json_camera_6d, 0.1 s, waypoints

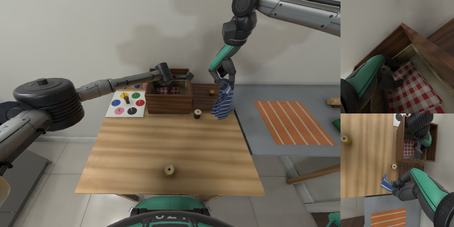R 198 -93 439, 50 77 40, -65 2 76, 0, tips 15 37 125, 24 49 125, 7 50 126, -10 43 56, -22 42 51. L -6 -128 699, 0 55 83, -2 83 -55, 22, tips 15 -28 125, 24 -65 125, 6 -65 125, -10 -41 64, -22 -40 58. Base. Head 0 45. Camera 500, 0 -62 -78
{"right": {"position": [0.198, -0.093, 0.439], "rotation": [-0.578, 0.639, -0.508, -0.646, 0.023, 0.763], "gripper": 0.000, "thumb": [0.015, 0.037, 0.125], "index": [0.024, 0.049, 0.125], "middle": [0.007, 0.050, 0.126], "ring": [-0.010, 0.043, 0.056], "little": [-0.022, 0.042, 0.051]}, "left": {"position": [-0.006, -0.128, 0.699], "rotation": [1.000, 0.013, -0.011, -0.017, 0.835, -0.550], "gripper": 0.022, "thumb": [0.015, -0.028, 0.125], "index": [0.024, -0.065, 0.125], "middle": [0.006, -0.065, 0.125], "ring": [-0.010, -0.041, 0.064], "little": [-0.022, -0.040, 0.058]}, "base": [0.000, 0.000, 0.000], "head": [-0.002, 0.785]}

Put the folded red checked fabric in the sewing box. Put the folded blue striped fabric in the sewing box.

{"right": {"position": [0.197, -0.093, 0.439], "rotation": [-0.576, 0.636, -0.514, -0.652, 0.023, 0.758], "gripper": 0.000, "thumb": [0.016, 0.052, 0.120], "index": [0.022, 0.042, 0.122], "middle": [0.006, 0.043, 0.122], "ring": [-0.010, 0.043, 0.055], "little": [-0.022, 0.042, 0.051]}, "left": {"position": [-0.007, -0.129, 0.699], "rotation": [1.000, 0.012, -0.012, -0.017, 0.831, -0.556], "gripper": 0.023, "thumb": [0.015, -0.028, 0.124], "index": [0.023, -0.065, 0.125], "middle": [0.006, -0.067, 0.125], "ring": [-0.010, -0.041, 0.065], "little": [-0.022, -0.040, 0.058]}, "base": [0.000, 0.000, 0.000], "head": [-0.008, 0.768]}
